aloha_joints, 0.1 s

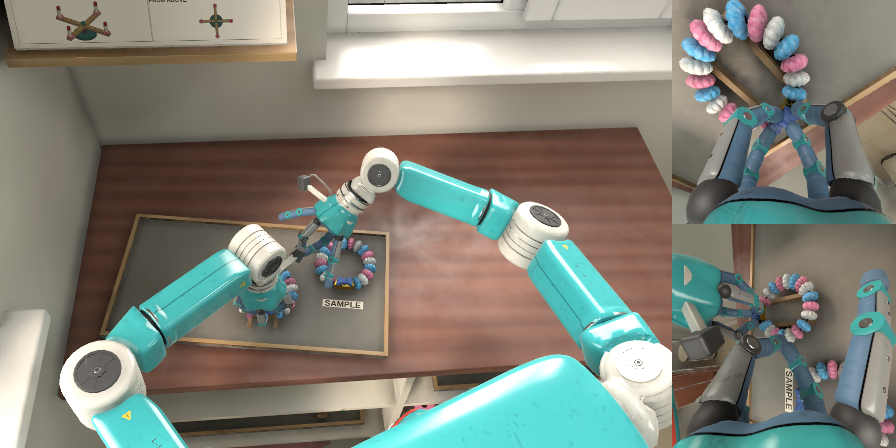R joints 71 29 -49 71 103 -69 129, 542 6 112, -7 73 -68, 7 -68 -73, 0, tips 0 -6 122, 86 0 116, 0 5 122, -86 0 117. L joints 85 40 -76 93 -93 84 -46, 486 110 58, 4 -1 -100, -44 -90 0, 26, tips 0 19 123, 11 0 122, 0 -20 122, -11 0 123. Torso joints 369. Base. Camera -18 250 1080, 50 -28 -82, -43 -90 4
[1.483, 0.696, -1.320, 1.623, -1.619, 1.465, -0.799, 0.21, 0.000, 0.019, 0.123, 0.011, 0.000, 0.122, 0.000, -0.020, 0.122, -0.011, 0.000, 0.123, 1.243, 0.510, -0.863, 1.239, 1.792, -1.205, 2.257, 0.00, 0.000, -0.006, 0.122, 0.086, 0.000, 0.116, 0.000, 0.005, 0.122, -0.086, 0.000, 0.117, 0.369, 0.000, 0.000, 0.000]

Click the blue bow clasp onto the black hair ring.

[1.485, 0.677, -1.323, 1.584, -1.595, 1.484, -0.823, 0.09, 0.000, 0.013, 0.120, 0.007, -0.001, 0.120, 0.000, -0.010, 0.118, -0.004, -0.002, 0.119, 1.243, 0.510, -0.863, 1.240, 1.792, -1.205, 2.257, 0.00, 0.000, -0.003, 0.121, 0.086, 0.000, 0.116, 0.000, 0.002, 0.120, -0.090, 0.000, 0.113, 0.369, 0.000, 0.000, 0.000]
